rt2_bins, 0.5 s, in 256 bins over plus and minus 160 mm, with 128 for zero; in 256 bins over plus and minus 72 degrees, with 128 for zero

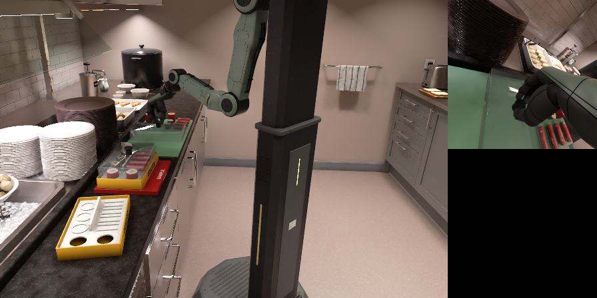R 602 85 982, 0 0 -100, 98 22 0, 21, tips 19 33 148, 31 72 149, 8 74 150, -13 49 70. Base. Camera -826 1032 1510, 66 -65 -37, -70 -72 2

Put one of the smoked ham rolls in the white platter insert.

0 109 147 134 128 128 128 242 128 127 129 128 129 129 128 129 128 128 130 127 128 128 128
